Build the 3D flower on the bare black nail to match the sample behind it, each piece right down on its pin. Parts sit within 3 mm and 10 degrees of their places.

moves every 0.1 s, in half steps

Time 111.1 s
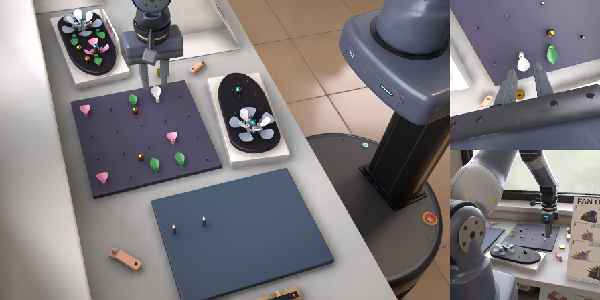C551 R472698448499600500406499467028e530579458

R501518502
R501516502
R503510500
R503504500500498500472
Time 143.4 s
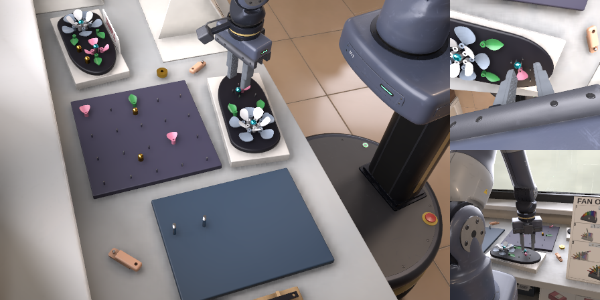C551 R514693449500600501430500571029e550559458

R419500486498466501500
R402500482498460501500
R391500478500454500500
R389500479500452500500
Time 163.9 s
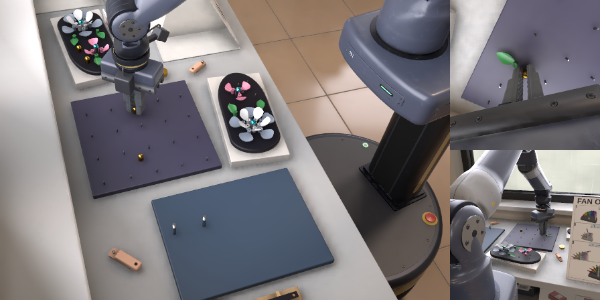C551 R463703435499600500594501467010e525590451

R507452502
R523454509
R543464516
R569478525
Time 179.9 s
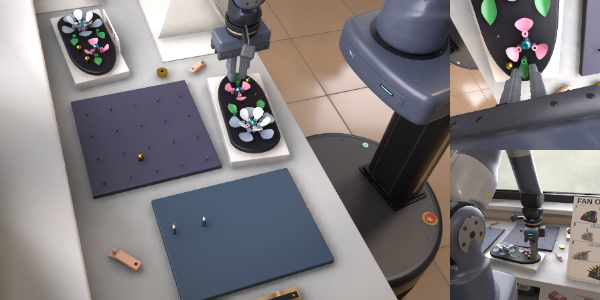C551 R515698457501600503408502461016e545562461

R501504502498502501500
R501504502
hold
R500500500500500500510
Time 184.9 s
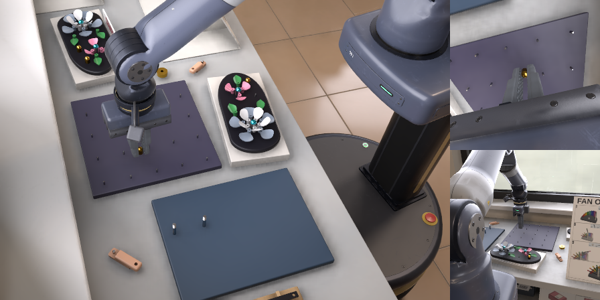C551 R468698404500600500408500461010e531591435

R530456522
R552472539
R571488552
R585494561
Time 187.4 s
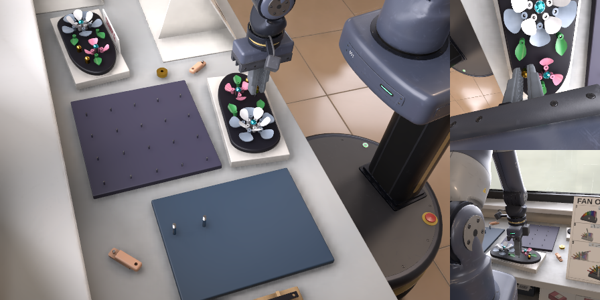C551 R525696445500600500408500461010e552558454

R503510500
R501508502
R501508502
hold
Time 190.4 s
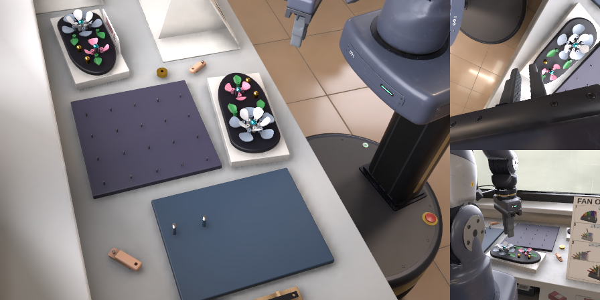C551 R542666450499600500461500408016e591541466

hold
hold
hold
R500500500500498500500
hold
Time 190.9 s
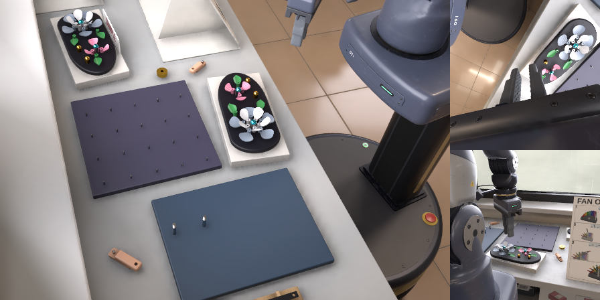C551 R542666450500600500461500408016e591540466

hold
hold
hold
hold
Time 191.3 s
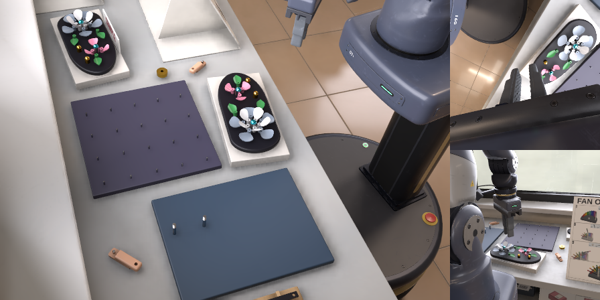C551 R542666450500600500462500408016e591540466

hold
hold
hold
hold
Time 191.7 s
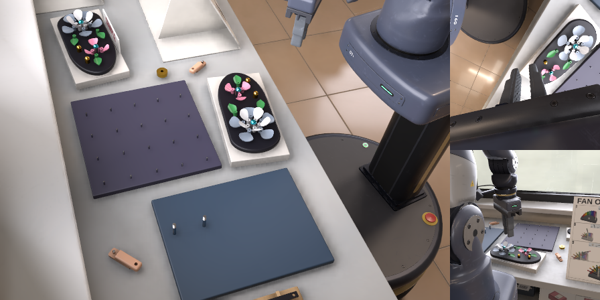C551 R542666450500600500462500408016e591540466

done
